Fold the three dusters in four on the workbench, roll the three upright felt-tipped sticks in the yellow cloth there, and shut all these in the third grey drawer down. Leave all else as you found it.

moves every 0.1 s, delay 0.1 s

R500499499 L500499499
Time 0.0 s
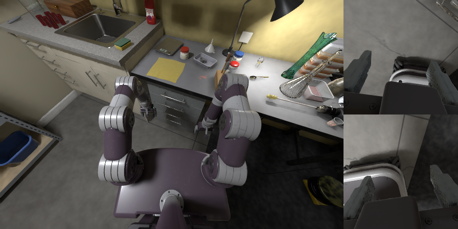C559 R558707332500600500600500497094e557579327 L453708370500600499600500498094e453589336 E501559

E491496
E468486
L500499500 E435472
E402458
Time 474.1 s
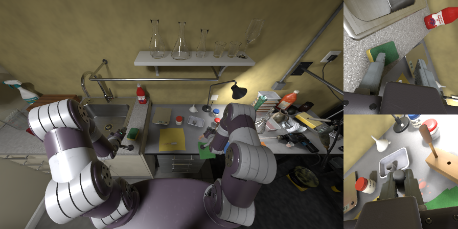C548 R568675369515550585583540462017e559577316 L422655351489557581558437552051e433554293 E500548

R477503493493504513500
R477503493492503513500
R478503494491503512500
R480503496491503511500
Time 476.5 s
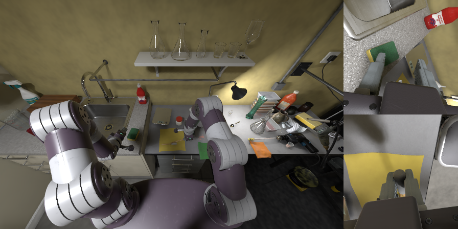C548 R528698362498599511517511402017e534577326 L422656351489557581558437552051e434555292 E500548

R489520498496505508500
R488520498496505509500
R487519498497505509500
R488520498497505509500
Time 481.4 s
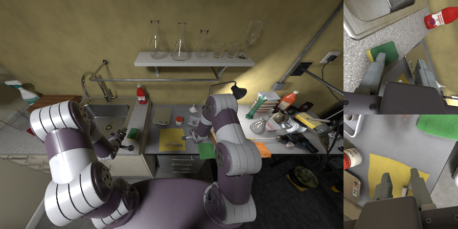C548 R540689361498590543537541417033e542570320 L422656351489557581558437552051e434555292 E500548

hold
R503496500504498499500
R511491500509495496500
R517489499511494494500
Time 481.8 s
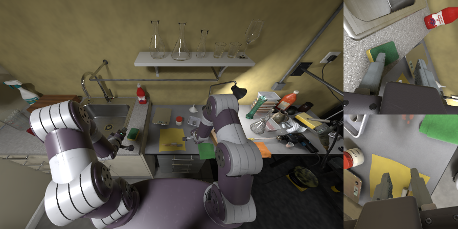C548 R542688361498588547541544420033e543570320 L422656351489557581558437552051e434555292 E500548

R518489499512494493500
R517491500511494492500
R517492501511494492500
R518493501511495491500
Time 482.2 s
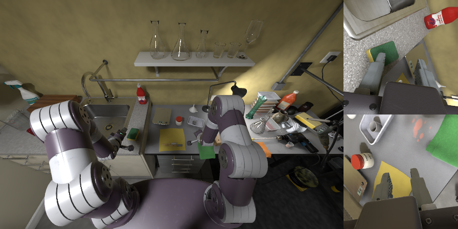C548 R549684361502579562553551433033e547569318 L422656351489557581558437552051e434555292 E500548

R519494501511495490500
R519495501510495489500
R519496502510496489500
R520497503509496489500
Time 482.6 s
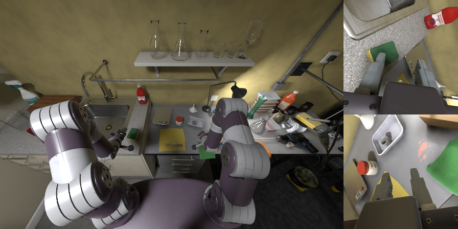C548 R557682362508567573566551445033e551573319 L422656351489557581558437552051e434555292 E500548

R520497504509496488500
R521498505509496487500
R521498507508496486500
R522498508507496486500
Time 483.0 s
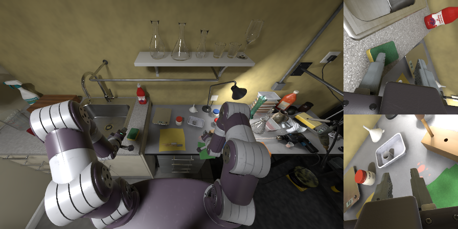C548 R566681365514555582579544457033e557579320 L422656351489557581558437552051e434555292 E500548

R522497509507496486500
R522498510507496486500
R522499512507496485500
R523499513506496484500
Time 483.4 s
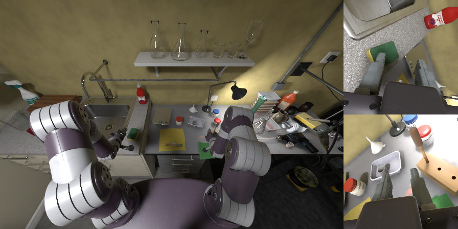C548 R576681369520543588589529466033e564586321 L422656351489557581558437552051e434555292 E500548

R523500513505496484500
R522500513505496485500
R520500512504496487500
R516500510503497489500
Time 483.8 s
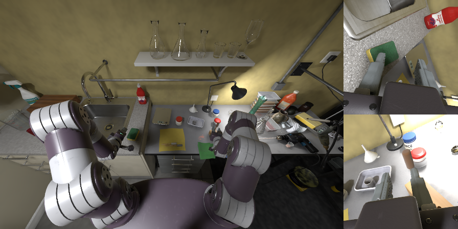C548 R586681375522531592596509474033e571593321 L422656351489557581558437552051e433555292 E500548

R512500507503498492500
R507500503502499495500
Re491503479
hold
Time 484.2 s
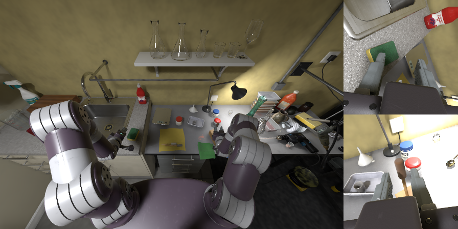C548 R590681378523526594597500476033e575598321 L422656351489557581558437552051e433555292 E500548

Re488500479
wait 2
R500499500
hold
R500499501
R500500503
